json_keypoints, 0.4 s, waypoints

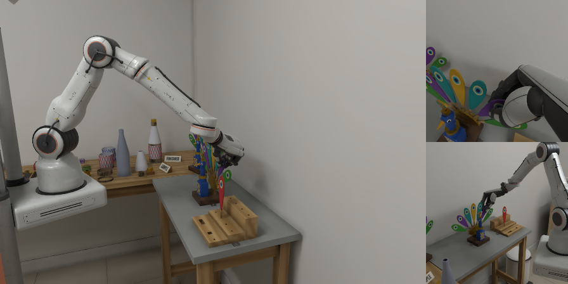R 626 -274 207, 22 46 -86, 95 -28 10, 0, tips 21 55 177, 34 76 178, 8 74 177, -14 61 80, -31 59 72. Base. Camera -216 -1137 578, 66 72 -23, 74 -67 0
{"arm": {"points": [599.5, -328.8, 310.3, 616.8, -271.2, 205.9, 635.9, -276.8, 207.9], "thumb": [21.1, 55.2, 176.7], "index": [33.8, 76.5, 177.7], "middle": [8.0, 73.6, 177.2], "ring": [-14.3, 60.7, 79.6], "little": [-31.1, 59.4, 72.1]}, "base": [0.0, 0.0, 0.000]}

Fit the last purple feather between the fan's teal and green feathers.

{"arm": {"points": [601.6, -325.2, 306.5, 618.8, -267.5, 202.2, 637.9, -273.1, 204.2], "thumb": [21.1, 66.6, 172.7], "index": [32.3, 71.5, 175.2], "middle": [8.0, 67.0, 174.6], "ring": [-14.8, 60.6, 79.1], "little": [-30.4, 59.3, 72.0]}}
